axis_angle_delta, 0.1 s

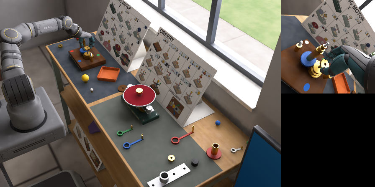R 490 396 95, 0 0 -100, 100 3 0, 25, tips 12 18 104, 20 55 105, 5 56 105. Base. Camera -1 -1002 1043, 38 64 -66, 86 -51 0

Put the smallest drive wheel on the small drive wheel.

position: 0.0 0.0 -0.7; gripper: 0.9; thumb: 0.0 1.1 -0.2; index: -0.1 -0.4 -0.1; middle: 0.1 -0.5 -0.2
base: 0.0 0.0 0.0
